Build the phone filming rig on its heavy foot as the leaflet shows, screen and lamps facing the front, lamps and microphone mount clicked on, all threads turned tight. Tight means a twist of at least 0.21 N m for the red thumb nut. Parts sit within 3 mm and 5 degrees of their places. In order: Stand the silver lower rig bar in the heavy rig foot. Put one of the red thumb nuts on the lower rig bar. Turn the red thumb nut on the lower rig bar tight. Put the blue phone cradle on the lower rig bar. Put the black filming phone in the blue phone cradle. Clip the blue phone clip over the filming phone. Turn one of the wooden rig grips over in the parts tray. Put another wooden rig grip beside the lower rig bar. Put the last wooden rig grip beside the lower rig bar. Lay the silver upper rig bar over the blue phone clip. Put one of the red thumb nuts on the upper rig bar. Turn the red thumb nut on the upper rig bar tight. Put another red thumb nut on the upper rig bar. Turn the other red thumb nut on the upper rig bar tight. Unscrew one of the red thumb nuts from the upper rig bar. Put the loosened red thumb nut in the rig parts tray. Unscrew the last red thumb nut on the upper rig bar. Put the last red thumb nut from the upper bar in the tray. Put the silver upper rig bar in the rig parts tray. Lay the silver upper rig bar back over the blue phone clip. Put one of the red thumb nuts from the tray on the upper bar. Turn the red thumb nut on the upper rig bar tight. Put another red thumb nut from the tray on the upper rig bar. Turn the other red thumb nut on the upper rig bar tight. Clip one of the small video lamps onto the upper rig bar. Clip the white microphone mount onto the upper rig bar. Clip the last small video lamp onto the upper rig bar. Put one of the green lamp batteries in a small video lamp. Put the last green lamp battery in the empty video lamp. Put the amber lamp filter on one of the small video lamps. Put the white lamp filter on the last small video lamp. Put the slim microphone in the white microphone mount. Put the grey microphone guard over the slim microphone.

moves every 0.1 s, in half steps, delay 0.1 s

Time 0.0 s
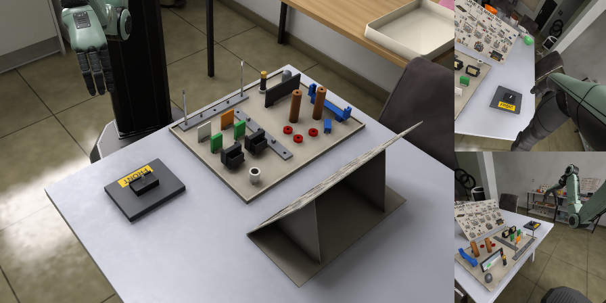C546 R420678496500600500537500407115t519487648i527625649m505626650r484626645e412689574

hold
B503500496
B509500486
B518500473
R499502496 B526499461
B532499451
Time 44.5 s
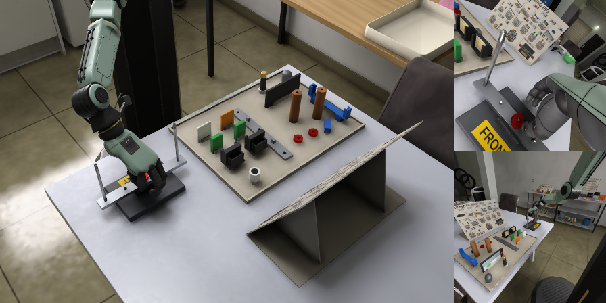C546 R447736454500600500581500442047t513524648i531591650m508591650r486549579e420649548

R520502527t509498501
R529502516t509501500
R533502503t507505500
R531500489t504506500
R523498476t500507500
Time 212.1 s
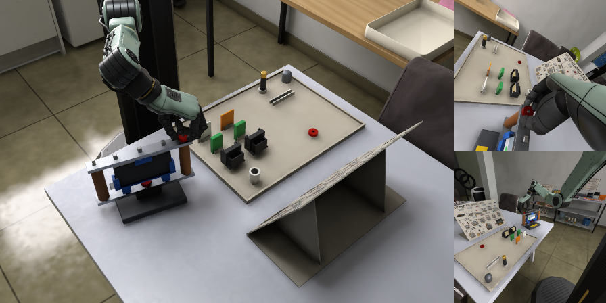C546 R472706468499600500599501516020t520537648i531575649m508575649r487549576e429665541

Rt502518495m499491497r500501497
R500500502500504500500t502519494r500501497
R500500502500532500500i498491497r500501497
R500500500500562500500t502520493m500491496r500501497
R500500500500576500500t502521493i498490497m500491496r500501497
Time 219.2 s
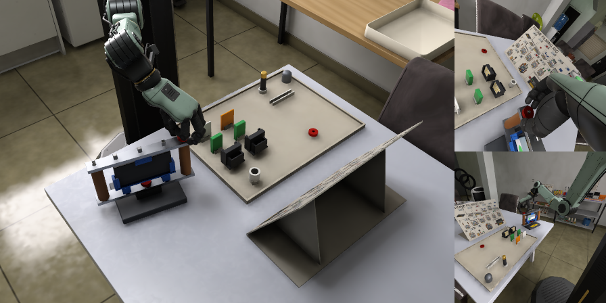C546 R472706468500600500591500459033t519531648i531583650m508582650r487548579e427672557

Rm500501500
Rm500499500
Rt500503500i500496500m500495500
hold
Rt500503500i500496500m500495500
Rt500503500i500496500m500495500
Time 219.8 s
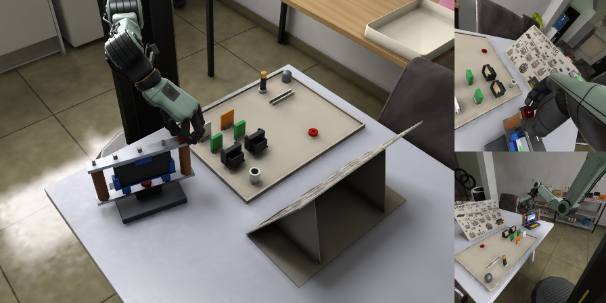C546 R472706469500600501591500459028t520532648i531580650m508579650r487548579e427672557

Ri500496500m500495500
Rt500500501i500496500m500501499
Rt500498500i500496500m500501499
Ri500496500
Rt500502500i499500500
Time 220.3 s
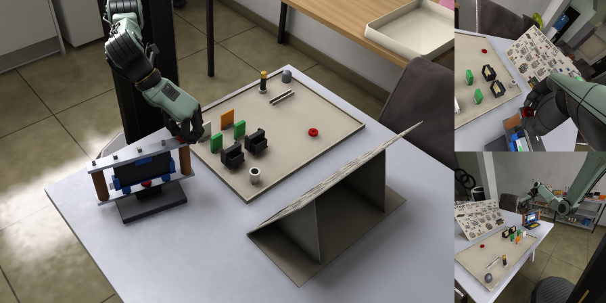C546 R472706469500600500591500459024t520533649i531574650m509577650r487548579e427672557

Rt501511498i499497499m499496499r500500499
Rt502520495i499493497m499492497r500500496
Rt501519495i499492497m499492497
Rt501516495r500500496
Rm500492497r500500497
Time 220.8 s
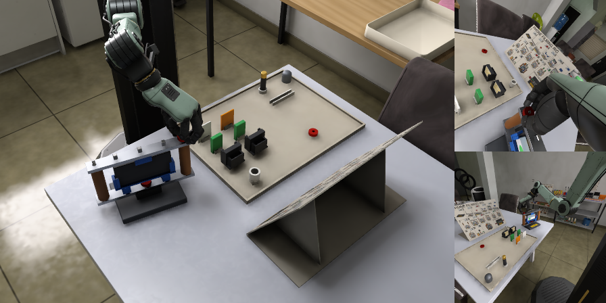C546 R472706469500600501591500459019t520536648i531573649m508576649r487548575e427672557

Rr500500497
Ri499492498r500501497
hold
Rr500501497
R500498498
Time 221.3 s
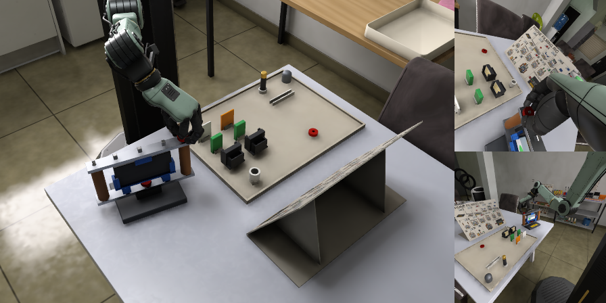C546 R472706469500600501591500459019t520536648i531573650m508576649r487549571e427672557

Rr500501497
hold
Rt500519495i498491497m499491497r500502499
Rt501521493i498490496m499490496
Rt501524492i498489496m499489496
R500498498500516500500
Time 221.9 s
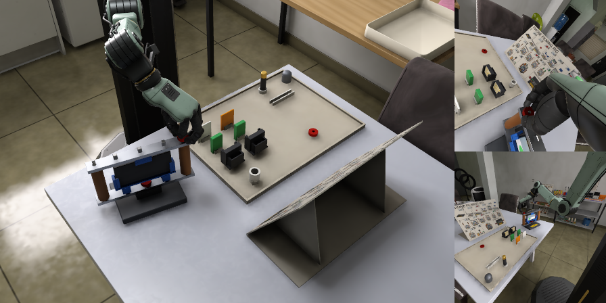C546 R472706469500600501591500459019t520536648i531573649m508576649r487552568e427672557

R500498498500546500500
R500498498500566500500
R498498498498570500500
R498498498498566500500
R497498496498566500500t507523493m500486494
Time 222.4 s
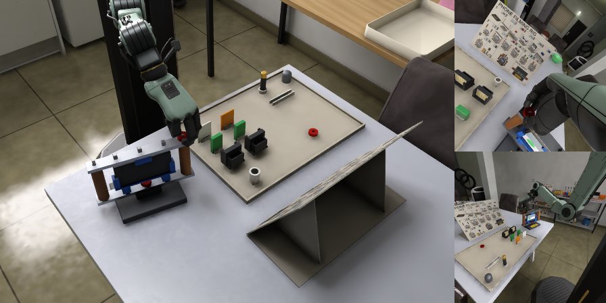C546 R473706469500600501562500421018t515537648i531571649m508577650r487552568e427675566

R497498496498566500500
R498498498500566502500t511523493
R496498499500554502500t513522493
R493498497498528502500t515522493
hold
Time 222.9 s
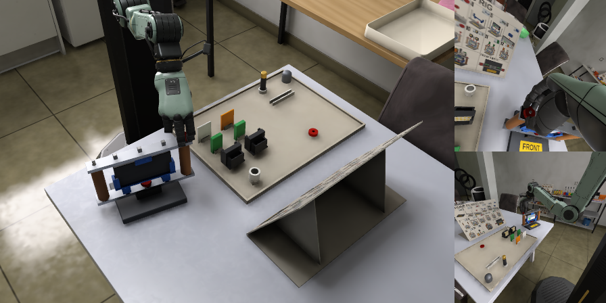C546 R473706469501600500513500401017t511538647i531570649m509577650r487552568e429676572

Rt517523493
hold
R498500500500500500500
hold
hold
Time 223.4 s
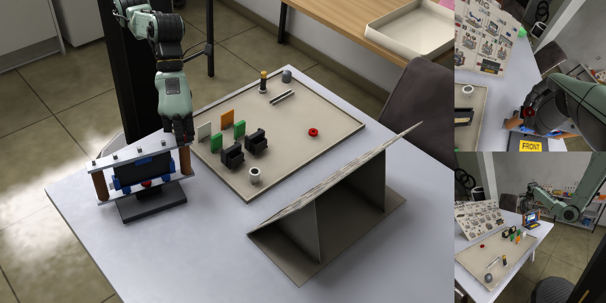C546 R473706469501600500512499401018t515538648i532571649m508577650r487552568e429676572

Rt514523493i497490497
R500500500500500500500
Rt515523492
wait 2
Rt511518494i498492497m499489495
Rt504506499i499497499m500496499
Rt500499500i500501500m501500500
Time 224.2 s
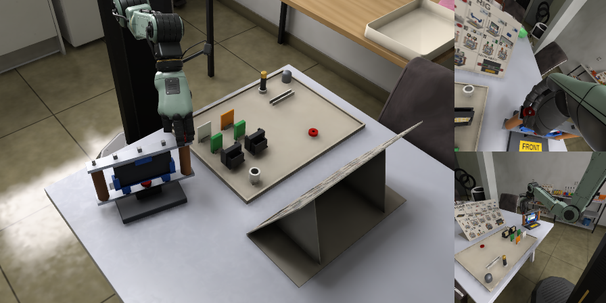C546 R473706469501600499513499401019t516536648i532571649m508578650r487552568e429676572

Rm500501500
Rt501500500i500501500
Rt501500500i500501500m500501500
Rt501497500i500503500m500503500
Rt502493500i500510500m500507499r500498503
Rt503493500i500512500m500508499r500497507
Rt502496500i499508500m500503500r500497508
Rt502500500i499502500m500499500r500499507
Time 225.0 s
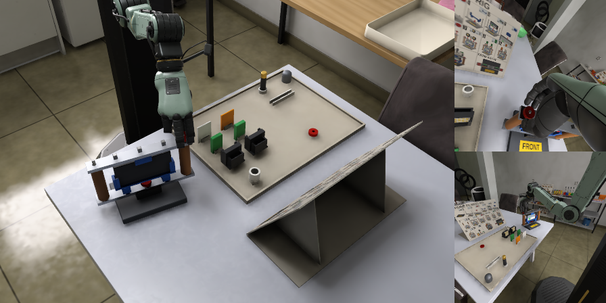C546 R473706469501600499512499401036t518529648i532582649m508585649r487550571e429676572

Rr500500505
Rm500498500r500500503
hold
hold
R495498497500502500500t500501501i500499501m500499501r500500501
R491496495502502500500t500504500i499499500m500498500r500500499
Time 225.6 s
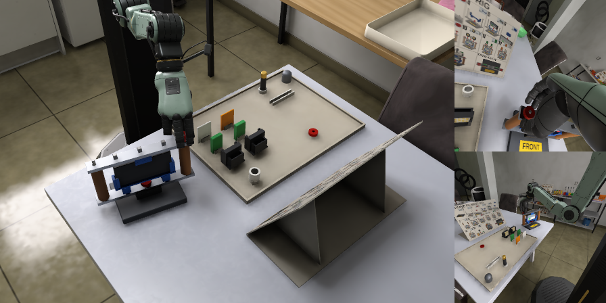C546 R473706469501600500512499401036t519529648i531584649m508584649r487548579e429676572

R493496497t500499500i499500500m500499500r500500501
Rt500499500i500499500
Rr500500501
hold
Rt500501500i500499500m500498500
Rt500505500i500495500m500495500
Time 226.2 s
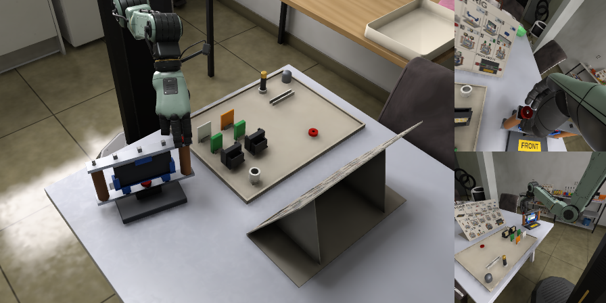C546 R472706468501600500511500401034t519529649i531582650m508582650r487548580e429676571

hold
Rt500504500i500495500m500495500
Rt500504500i500495500m500495500
Rt500499500i500495500m500495500
Ri500499500m500495500
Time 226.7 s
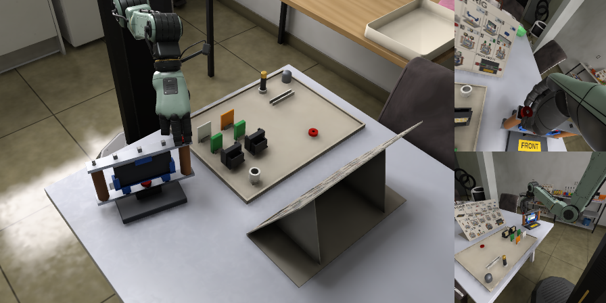C546 R472706468501600500511500401023t519534649i531576651m508574650r487548580e429676571

Rt501506499i499497499m500498499r500500499
Rt501516496i499492497m499494497r500500497
Rt502524493i498489496m499491495r500500496
R500500500t502518495i499491497m499492496r500500496
Ri499490497r500500497
Rm500493497r500500497
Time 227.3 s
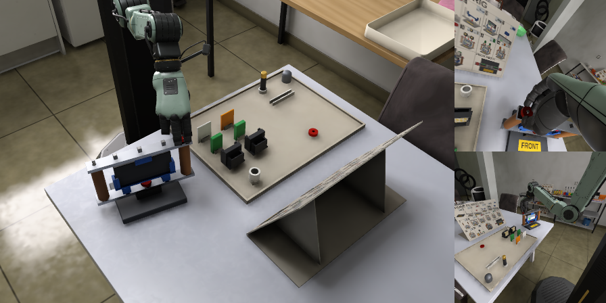C546 R472706468501600500511500401019t519535648i531575650m508572649r487549575e429676571

Rr500500497
Rr500501497
R500500500500506500500r500501497
R500500500500530500500
R500500500500554502500r500501497
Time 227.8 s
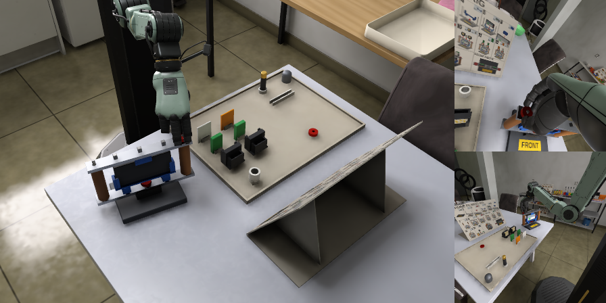C546 R472706468501600500506500400019t519535648i532574650m508572649r487550571e429676571

R500500500500564502500
R500500500500570500500t506518495r500501498
R500500498500574500500t509521494i497490497m499490496r500501499
R500498498500552502500t511523493i497489496m499489495
R500498498500522502500t514525492i497488496
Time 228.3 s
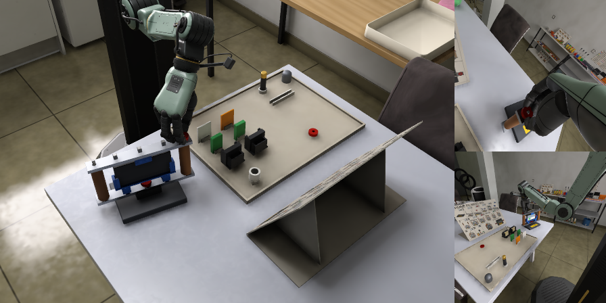C546 R472706468501600499447500415017t513536648i532572649m507573649r487551568e437673566

hold
R496498501t514525492m500489495
hold
R496500499500516502500
R496500499500536500500
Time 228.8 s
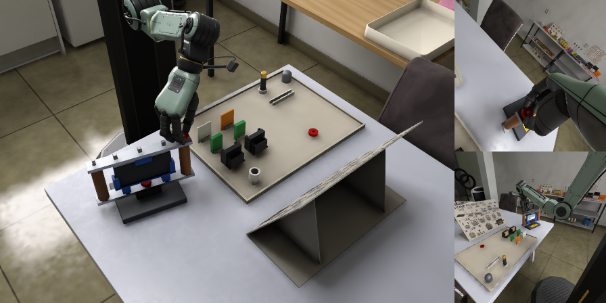C546 R472706468501600500442500418017t514537648i532572649m507573649r487551568e439673564

R496498501500534500500t515525492i496489496m500488495
hold
hold
R496500501
Rt516525492i497487496
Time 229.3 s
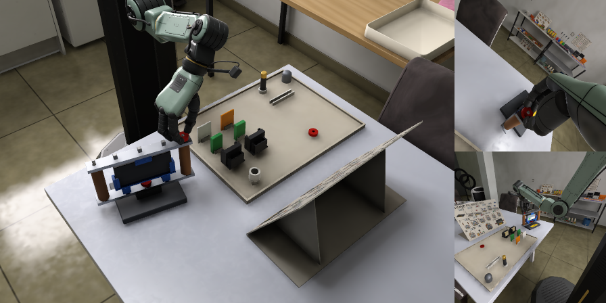C546 R472706468501600499429500430018t515536648i531573650m508573649r487551568e442671561

R500500498502516500500
R500500498502538500500
R501500496500534500500
R501500496t514526491i497486495m499491496
R501500496500504500500
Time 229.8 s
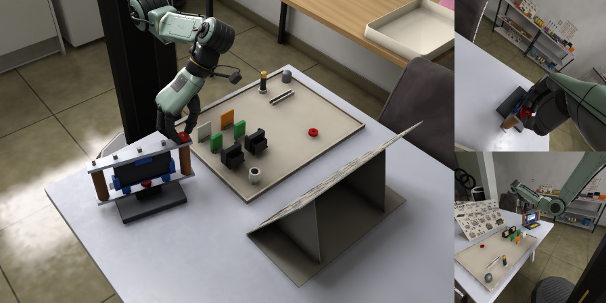C546 R471706469501600500417500444017t515536648i531573650m508571649r487551568e445669557

hold
R500500498500500500500t516526491
hold
Rt517526491m500494497
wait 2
Rt508513497i498492498m500497499
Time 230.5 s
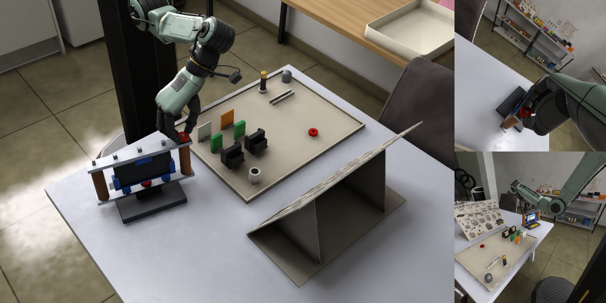C546 R471705469500600499417500444016t516536648i531574650m508569648r487551568e445669557

Rt499500500i500499500m500500501
Ri500501500m500501500
Rt501500500m500501500
R502502498t502500500i500501500m500502500
Rt502500500i500501500m500502500
Rt502496499i500505499m500507500r500500501
Rt504492500i500508500m500514501r500498506
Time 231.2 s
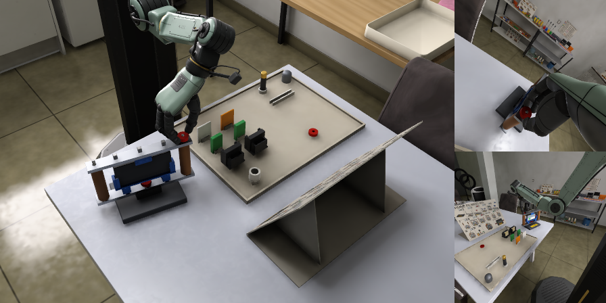C546 R471706469500600499417500445021t515533648i531576650m507572648r487551568e445669557

Rt505492500m501513501r500499506
Rt503496501i499504500m501506501r500499507
Rt501501501r500499506
Rr500499505
R500488500r500499503
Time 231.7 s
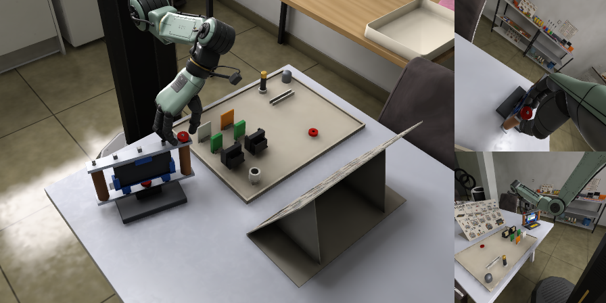C546 R471706468501600499417500445038t519527649i531584650m508584649r487549578e445669557

R502466498500502500500
R521460507500494500500
R555474526502482500500
R581494542500474500500
R592510549500468500500
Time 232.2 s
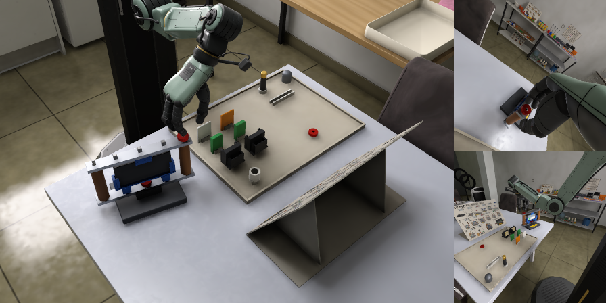C546 R479699472501600500422500438037t519528649i530584650m508584649r487548580e448668557

R594522548500466500500
R594528548500468500500
R594530548502468500500
R592532547502468498500
R592534547500468498500
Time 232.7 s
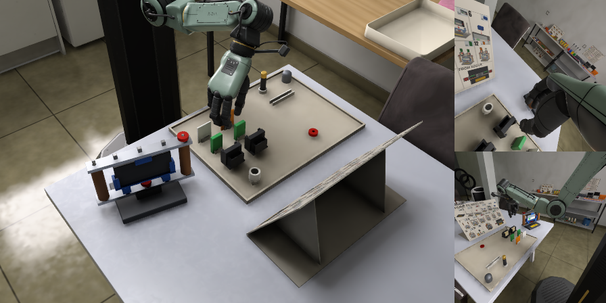C546 R506705485499600500445500417037t519528649i530584650m508584649r487548580e453669564

R592536547500468498500
R592536547502468498500
R592538547502468498500
R592540545500468498500
R590542545500468498500
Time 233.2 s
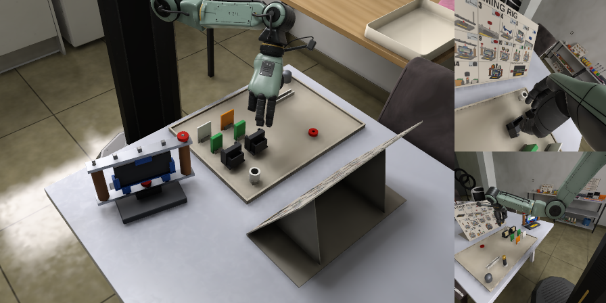C546 R531716498499600500472500404037t519528649i530584650m508584649r487548580e460667569

R590544545502468498500
R588546545501470496500
R588548543499470496500
R585552542500470498500
R576554537500474498500
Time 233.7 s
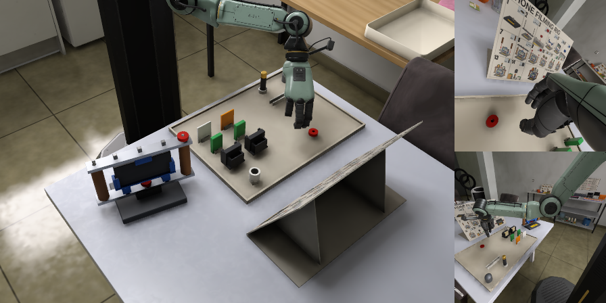C546 R556729511499600500502500400037t519528649i530584650m508584649r487548580e470663571

R561556529500480498500
R540550520502486498500
R515538508501494496500
R502524502
R498510498500500498500
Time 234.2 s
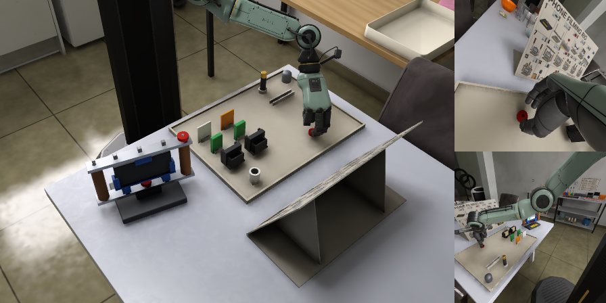C546 R568742517500600501515501401037t519528649i530584650m508584649r487548580e482655571

R500502498
hold
hold
R500512502
R499524504
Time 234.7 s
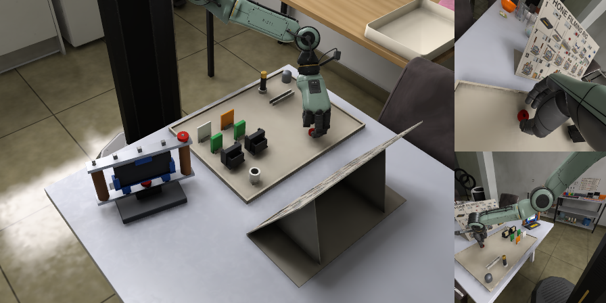C546 R568743517500600500516500401037t519528649i530584650m508584649r487548580e482655571

R498524502
R500518500
hold
hold
hold
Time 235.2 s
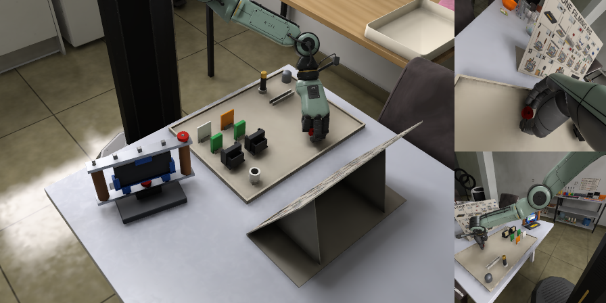C546 R568748517500600500516500401037t519528649i530584650m508584649r487548580e485652570

hold
Rt500505499i500497500m500497500
Rt500506499i500495500m500496500
Rm500496500
Rt500503500i500495500m500496500
Rt500503500i500495500m500496500
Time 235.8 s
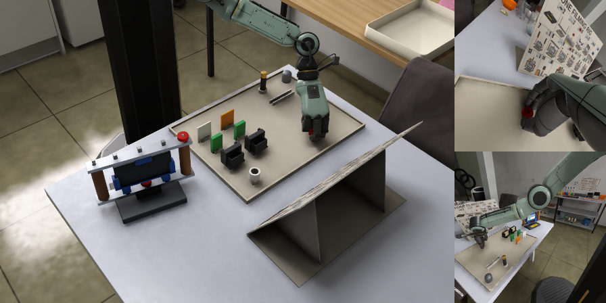C546 R568748517500600500516500401027t520533648i530579650m508580649r487548580e485652570

Ri500495500m500496500
Rt500498500i500498500m500496500
Rt500501500m499500500
Rt501506499i500498499m500499499r500500498
Rt501509498i500497499m500499499r500500496
Rt500507498m500498499
R500500500t500506499i499496499m500496499r500500496
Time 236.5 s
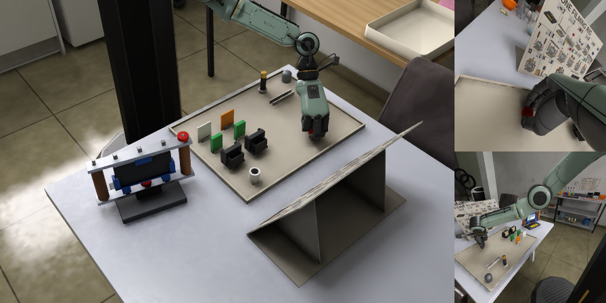C546 R568748517500600500516500401022t520535648i531575650m508577649r487548577e485652570

Rr500500497
Rt501506499r500500497
Rt501507498r500501497
R498490500r500501497
R495470497500498500500r500501497
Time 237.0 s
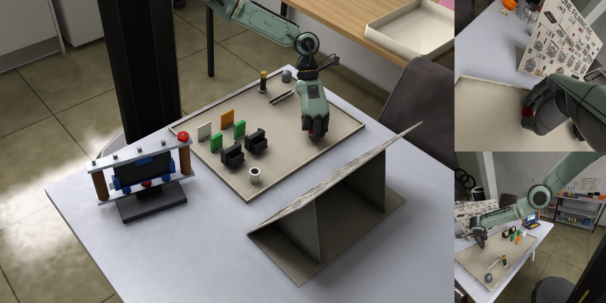C546 R568748517500600500516500401021t520535648i531575650m508576649r487549572e485652570

R487454494r500501497
R476450489500498500500
R467452485t501509499i499495499r500502499
R460452480500496500500t501509498m499496498r500502499
R452452475500494500500
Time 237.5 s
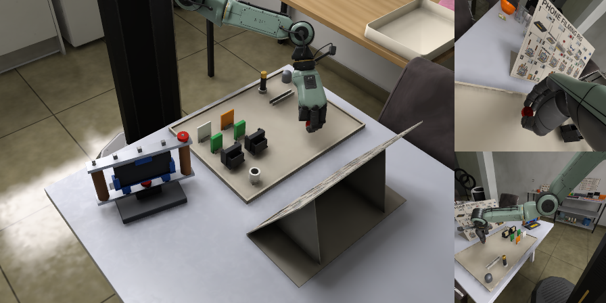C546 R563736515501600500517500401021t520535648i531575650m508576650r487551568e474661572

R441452471500494502500t501509498
R428450464500494502500m500496499
R417450460500492500500
R412452457500492500500
R410456455500492502500
